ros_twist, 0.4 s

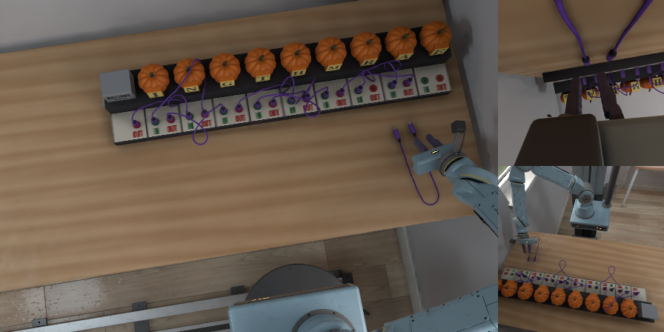R 505 -347 47, 73 13 -67, -17 99 2, 22. Base. Camera 335 139 1200, 15 -3 -99, -16 -99 0

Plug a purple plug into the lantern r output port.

twist: {linear: {x: 0.057, y: 0.015, z: -0.047}, angular: {x: -0.02, y: 0.02, z: 0.00}}
gripper: {position: 0.022}
cmd_vel: {linear: {x: 0.000, y: 0.000}, angular: {z: 0.000}}
